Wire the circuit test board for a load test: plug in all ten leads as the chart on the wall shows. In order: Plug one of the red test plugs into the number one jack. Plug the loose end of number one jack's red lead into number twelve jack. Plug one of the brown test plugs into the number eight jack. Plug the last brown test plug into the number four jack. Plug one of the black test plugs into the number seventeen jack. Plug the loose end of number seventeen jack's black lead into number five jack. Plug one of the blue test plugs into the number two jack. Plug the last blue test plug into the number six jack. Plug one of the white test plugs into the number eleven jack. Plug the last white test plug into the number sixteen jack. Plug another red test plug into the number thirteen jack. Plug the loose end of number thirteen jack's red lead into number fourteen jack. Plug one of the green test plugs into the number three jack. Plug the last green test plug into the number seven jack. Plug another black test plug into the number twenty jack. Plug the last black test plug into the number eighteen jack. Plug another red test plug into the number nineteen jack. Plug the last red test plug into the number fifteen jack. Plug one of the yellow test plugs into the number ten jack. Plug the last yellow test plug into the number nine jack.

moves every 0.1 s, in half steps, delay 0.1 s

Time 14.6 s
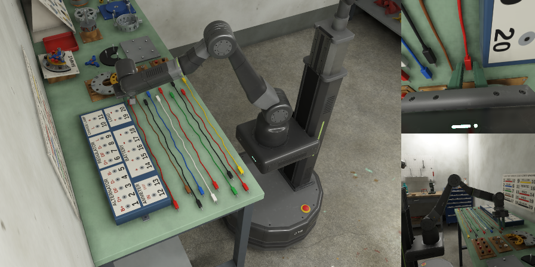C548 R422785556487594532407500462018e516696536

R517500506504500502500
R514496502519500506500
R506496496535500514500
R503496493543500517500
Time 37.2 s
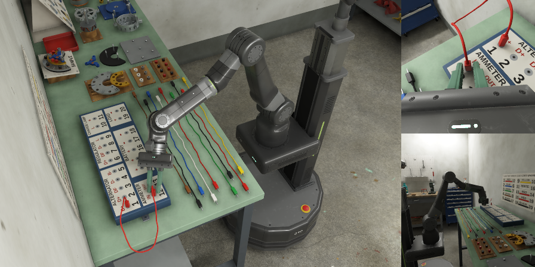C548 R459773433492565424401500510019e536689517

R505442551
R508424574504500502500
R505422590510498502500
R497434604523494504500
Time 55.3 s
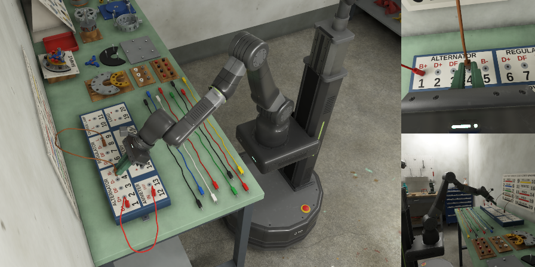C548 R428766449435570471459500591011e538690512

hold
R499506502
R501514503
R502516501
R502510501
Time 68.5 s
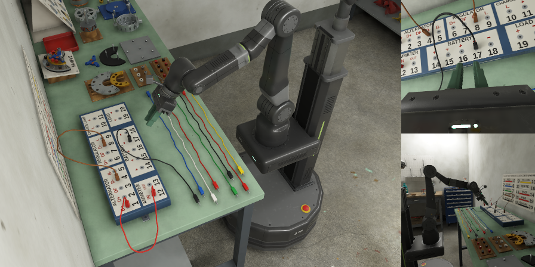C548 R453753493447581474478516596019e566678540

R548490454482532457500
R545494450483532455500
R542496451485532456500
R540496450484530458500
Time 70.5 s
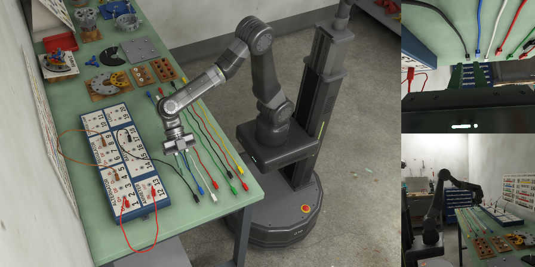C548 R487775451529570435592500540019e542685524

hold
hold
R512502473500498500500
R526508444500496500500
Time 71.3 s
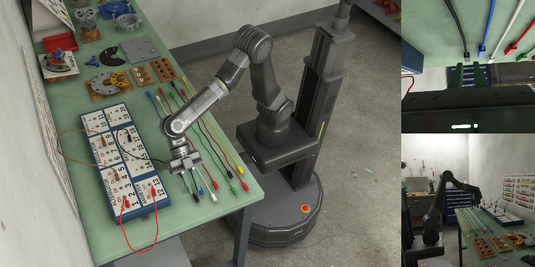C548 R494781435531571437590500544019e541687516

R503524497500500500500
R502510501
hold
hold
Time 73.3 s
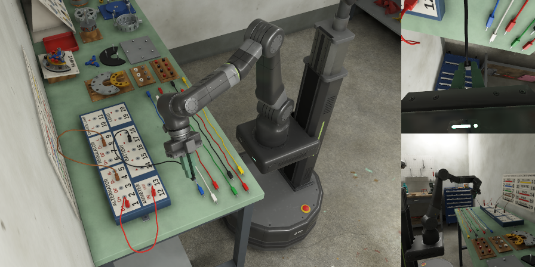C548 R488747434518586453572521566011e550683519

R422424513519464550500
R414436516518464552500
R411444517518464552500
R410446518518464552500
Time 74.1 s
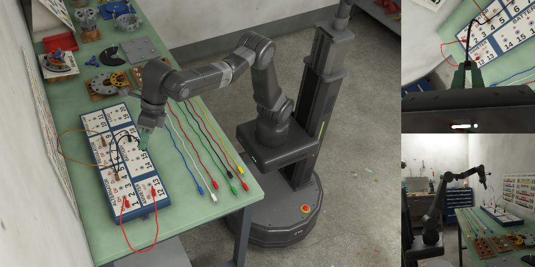C548 R450720441466590475501528596011e542689510

R417450519518464552500
R416450521518464552500
R412454524516468547500
R412464528512472541500
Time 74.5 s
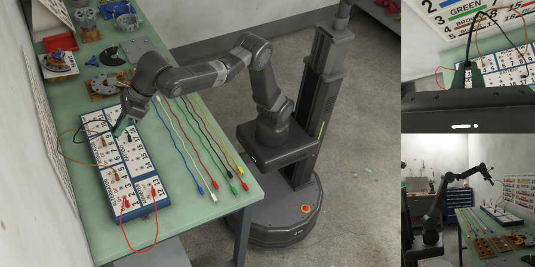C548 R432709445441576473468508594011e539690511

R422508537508482526500
R443554542503492512500
R476590538
R507606532
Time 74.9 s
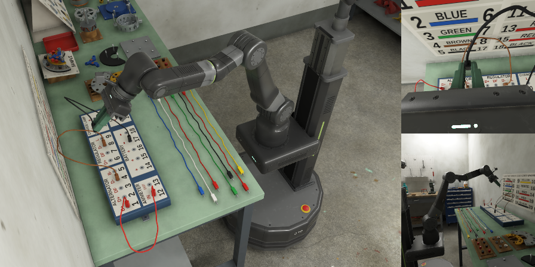C548 R419719453434569470459500591011e537689515

R518614528
R514616522
R511618514
R509616509
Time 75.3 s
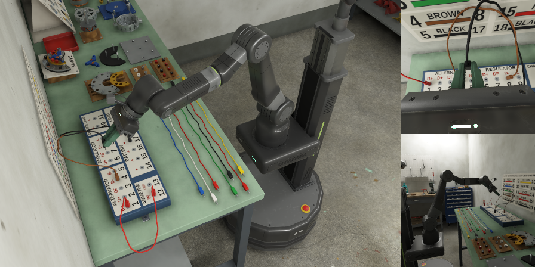C548 R422745457434569471459500591011e540687518

R508608506
R507594503
R505568502
R504544502
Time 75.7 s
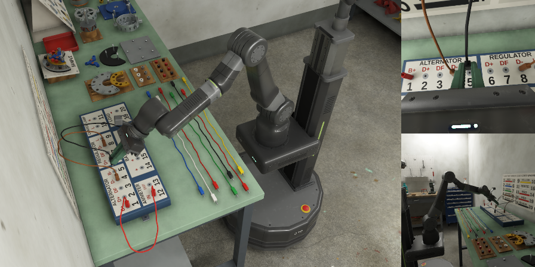C548 R423766458434569471459500591011e536689515

R502524501
R502514501
R502508501
R500508500
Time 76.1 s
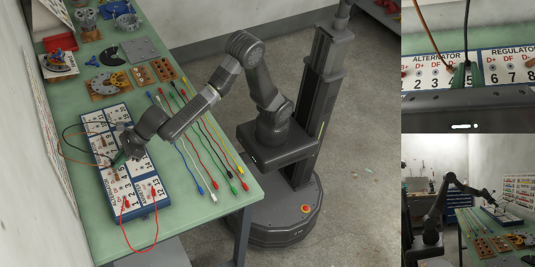C548 R423769458434569471459500591011e535690514

R500508500501500498500
hold
hold
R500506500
R500514500
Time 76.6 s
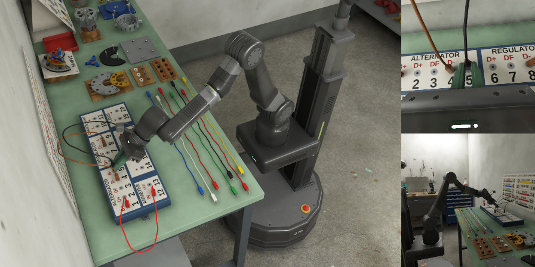C548 R423770458434570471460500591011e534691514

R500518500501500498500
R498518499
R498522499
R496524498
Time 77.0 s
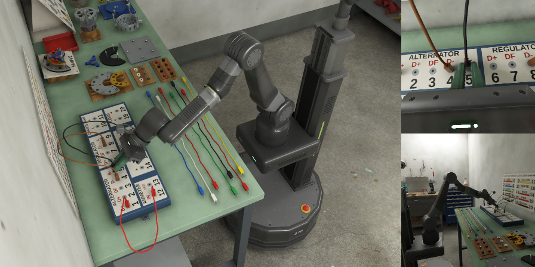C548 R423773458434570471460500591011e533691513

R496522498502500496500
hold
hold
R500510500501500498500
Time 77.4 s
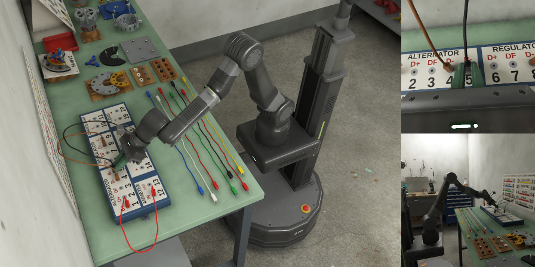C548 R423773458434570471460500591011e533691513

R502500501500500500510
R504498502500500500508
hold
hold
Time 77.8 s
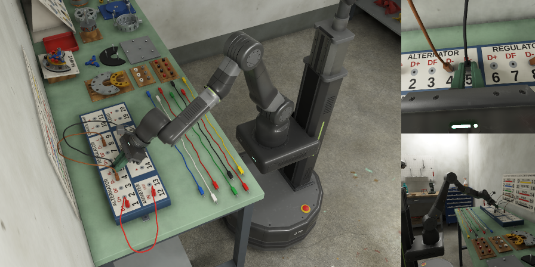C548 R423773458434570471460500591021e534691514

R505492502
R522470510
R542446519
R564428525496504494500
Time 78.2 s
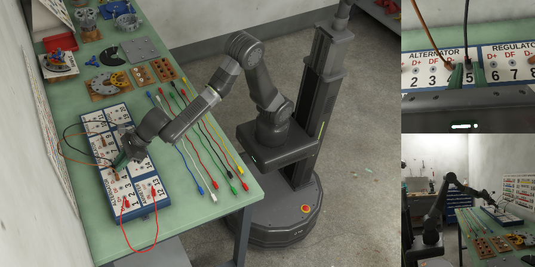C548 R426769459434570471460500591019e539688517

R575426523494512484500
R572440515491520472500
R565460508485528460500
R561472501484532458500
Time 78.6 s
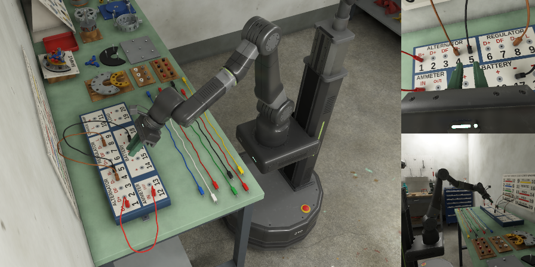C548 R441755463442577473471511595019e551682524

R563478498484532458500
R562486495482532457500
R561488492483532455500
R561492491485532456500
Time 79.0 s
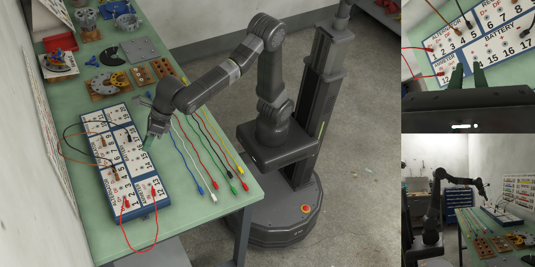C548 R454751463463589474501528596019e553681526

R561496491484530458500
R561496491482530457500
R561494492482532457500
R559496492484532458500
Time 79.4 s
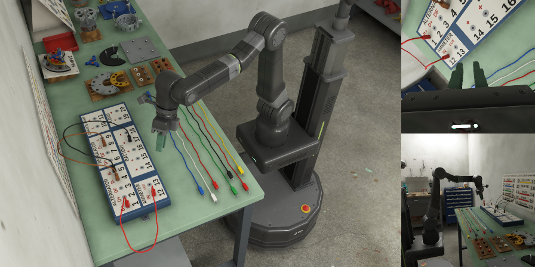C548 R468750460487594469533534588019e554681527

R559496492485530456500
R559500492483530455500
R556504493484532458500
R554512492484532458500
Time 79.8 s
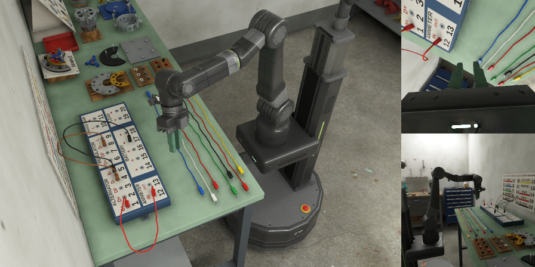C548 R480750458508590458564528572019e555680530

R550522492483530459500
R541536492483530459500
R532546493483530459500
R521568492485526465500
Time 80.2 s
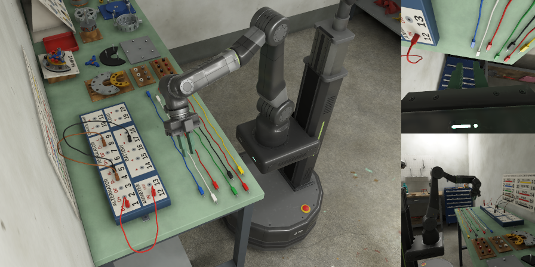C548 R490756456523579443585512551019e555680531

R512584492490518474500
R507576494496510485500
R504558495
R503530499
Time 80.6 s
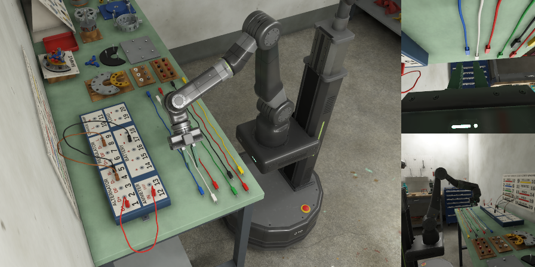C548 R493772454529571435592500540019e548682527

R502510501
hold
hold
R509504480
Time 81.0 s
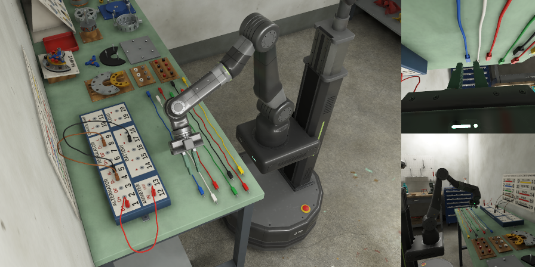C548 R493775454529571436591500540019e547683527

R519512458
R523522449500498500500
R522528453
R514530469
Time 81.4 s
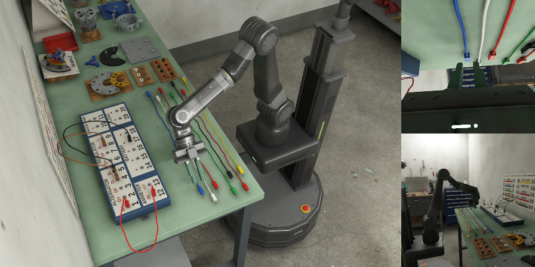C548 R497780444529571436591500541019e546684522

R508526486
R503518497
R503508499
R502502501
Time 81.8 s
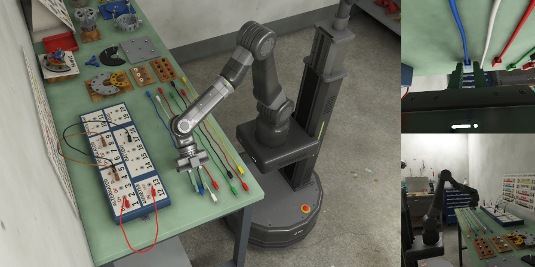C548 R498784442529571436591500541019e544685520

hold
R501498503499500502481
hold
hold
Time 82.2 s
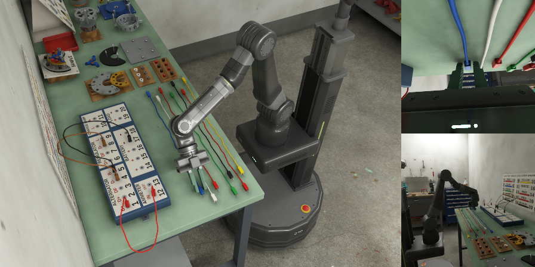C548 R498784442529571436591501541018e544685520

hold
hold
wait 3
R502464501
R502426501501498503500
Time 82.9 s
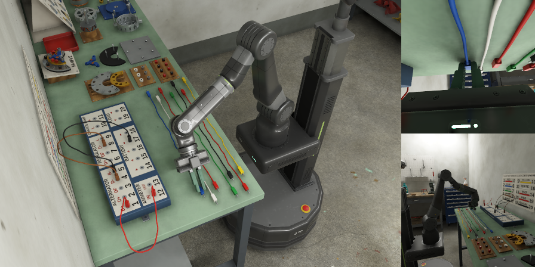C548 R498782442529571436591500541011e546685521

R502400501505488513500
R496392498510480526500
R488398497513474534500
R480410495515470540500
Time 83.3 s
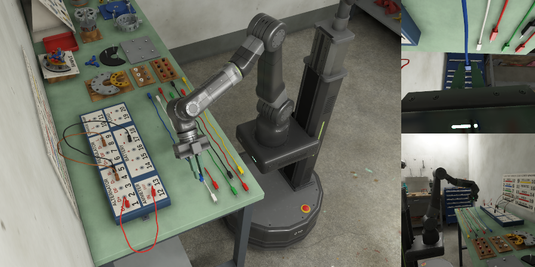C548 R497759442524580444584513554011e555681526

R462428491516468542500
R445442490515468544500
R432464491517468545500
R426478488517468545500
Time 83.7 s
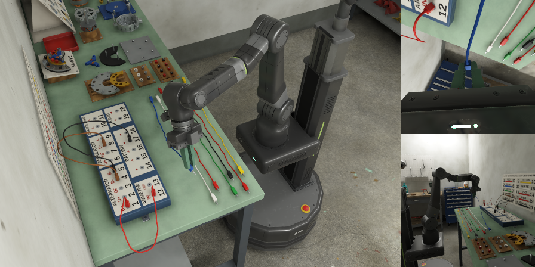C548 R485747440507591459560529574011e554682522

R426488488516468542500
R425490490515468544500
R428492489515470544500
R430492490515470544500
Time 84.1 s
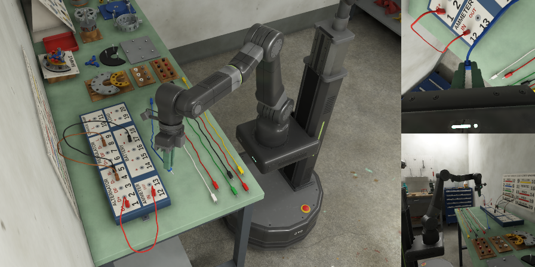C548 R469744437485594470530533590011e549685514

R430492490515468544500
R430492490517468545500
R432494491517468545500
R432496491515468544500
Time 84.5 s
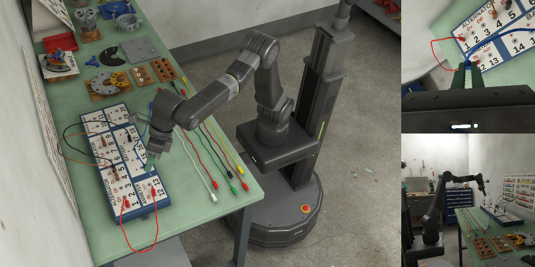C548 R453743434461589475496525597011e546688509

R433500492515468544500
R435510492515468544500
R443538494514470542500
R453566496513474539500
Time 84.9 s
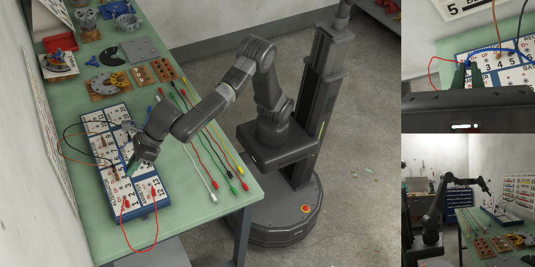C548 R439747432440576473467508594011e543690507

R472586498508484526500
R491592500502492510500
R502574501
R504550502
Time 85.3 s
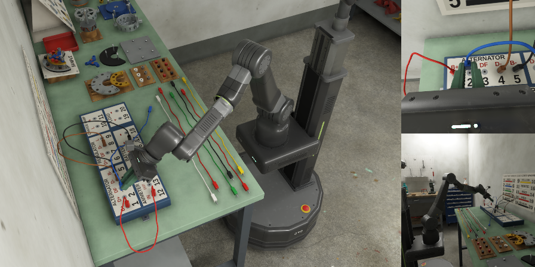C548 R435765431434569471459500591011e539693504

R503526503
R500514504
R501510503
R501508503
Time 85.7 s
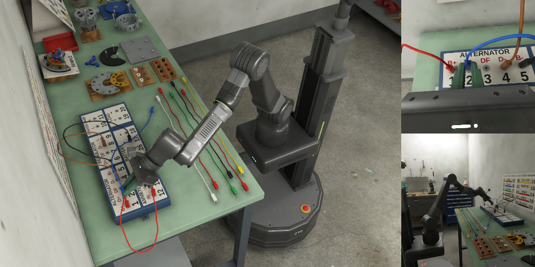C548 R435769431434569470459500591011e538693503

R502506501501500498500
hold
hold
R500508500
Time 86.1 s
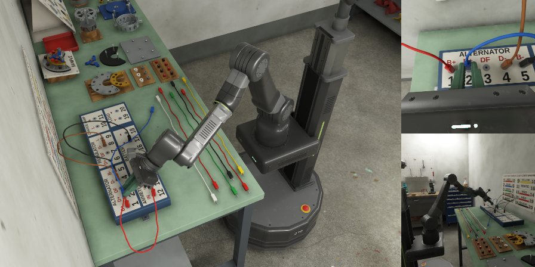C548 R435770431434570471459500591011e538694503

R500516500
R497520501
R498520499499500497500
R496524498
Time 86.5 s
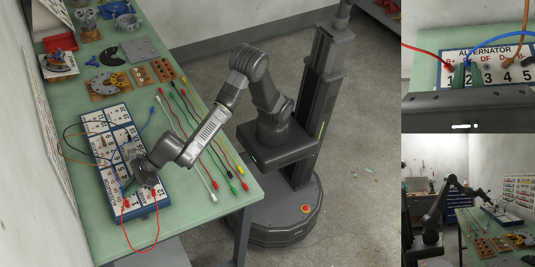C548 R435772431434569470459500591011e537694502

R496528498502500496500
R496528498
hold
hold
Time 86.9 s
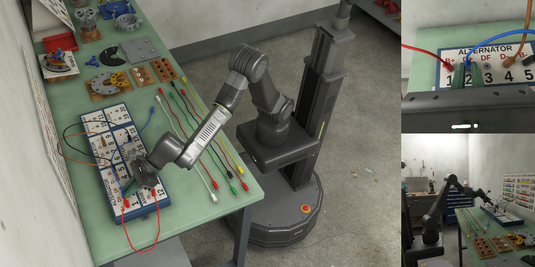C548 R435773431434569471459500591011e537695502

hold
R500510500501500498500
R502500501500500500510
R502498501500500500508
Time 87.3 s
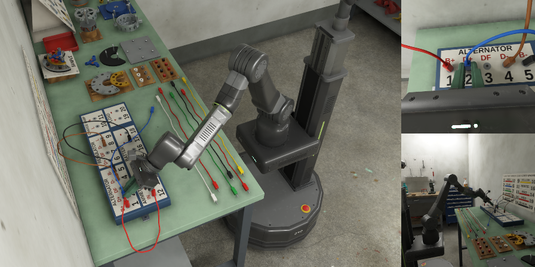C548 R435773431434569471459500591011e537694502

hold
hold
hold
hold
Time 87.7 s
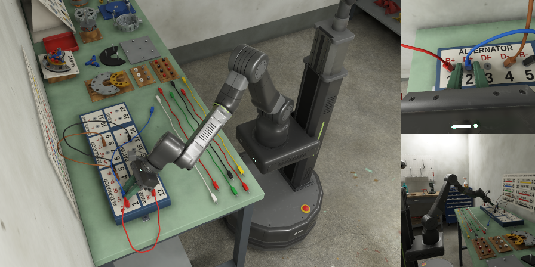C548 R435773431434569471459500591021e537694502

R505492504
R523470513
R542444524
R557426539503498497500
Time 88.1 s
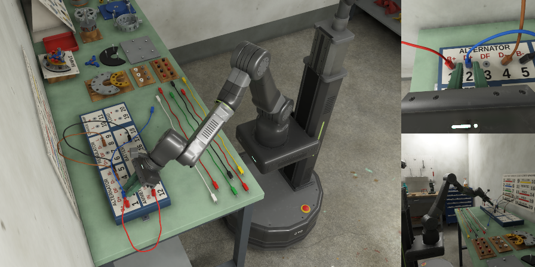C548 R439767433434569471459500591019e542691506

R561422554510494493500
R549432575523488484500
R533452592533482476500
R517472598540476470500
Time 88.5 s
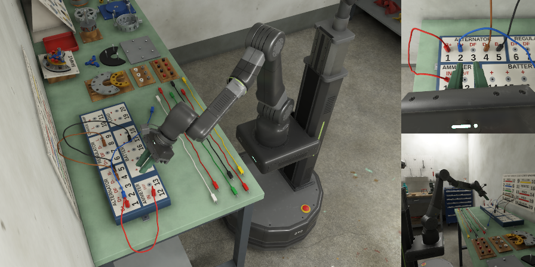C548 R450753449444580477451491587019e552683519

R507486600543474469500
R499494598543474469500
R496496599543476469500
R496496601543476469500
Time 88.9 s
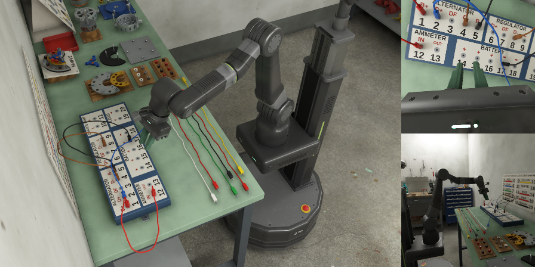C548 R451751470467594496432480570019e547684521

R496496601543476469500
R496496601543476469500
R494496600543476469500
R494496600543476469500
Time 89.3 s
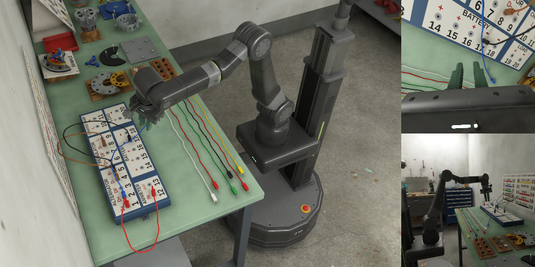C548 R450750492488597522415479549019e539687520

R495496599542476471500
R495502599544474472500
R494510596545474470500
R495532588543476469500
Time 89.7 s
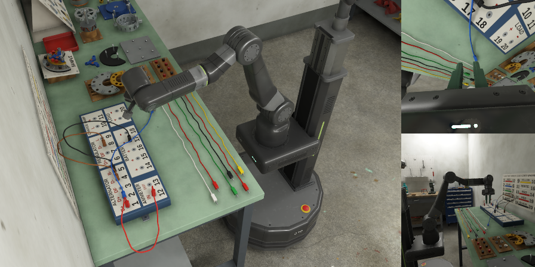C548 R448750512502587550404487526019e531690519

R496556577541478473500
R497580556531482479500
R498594532519488487500
R501584518510494493500
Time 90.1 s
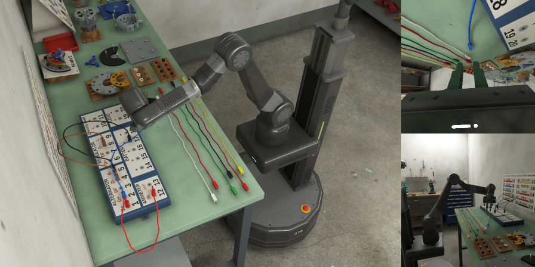C548 R447767525507572569401500511019e524695516

R502562510
R503532503
hold
hold
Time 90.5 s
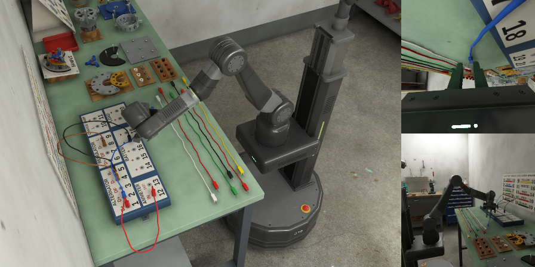C548 R448775526507571570400500510019e522697515

hold
R501504531
R500510562
R503518576
R504524572
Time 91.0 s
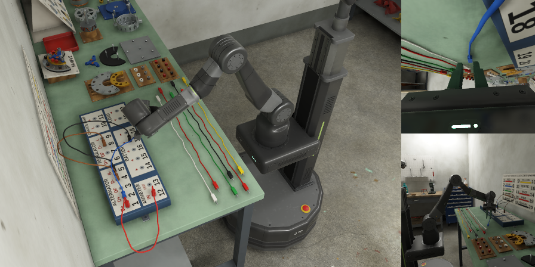C548 R447777535507571570401500510019e522695520

R504530550
R503532523
R502524505
R502512501
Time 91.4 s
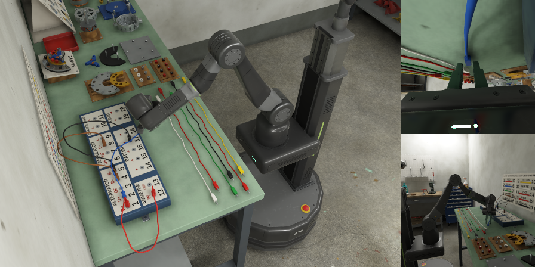C548 R448784544507571570401500510019e520696522

hold
hold
R502498501500500500481
hold
hold
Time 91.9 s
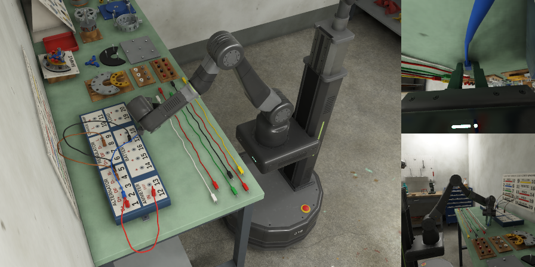C548 R448785544507571570401500510019e520696522

hold
hold
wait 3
R502462501
R500422500499500502500
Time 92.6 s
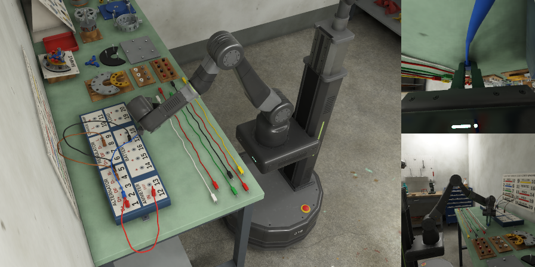C548 R448784544508571570401501510011e521695522

R502396501492506507500
R498384499483512514500
R493380492470518522500
R485382480462522526500
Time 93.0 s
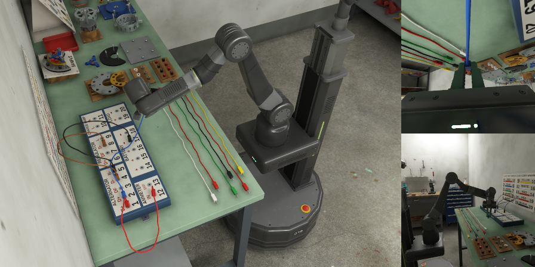C548 R447760543505578562402494516011e531689528

R472392456458526529500
R457406434456528533500
R449422419454528534500
R448432412451528535500
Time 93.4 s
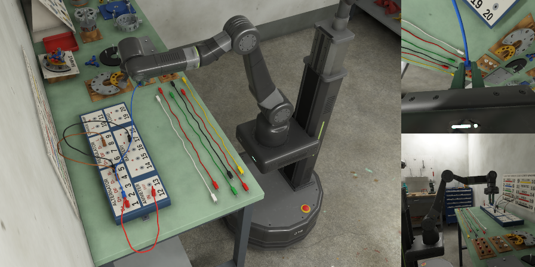C548 R439738532495594534410481540011e532687530

R447436410451528535500
R449438411453528536500
R449442411453530536500
R449442411451530535500
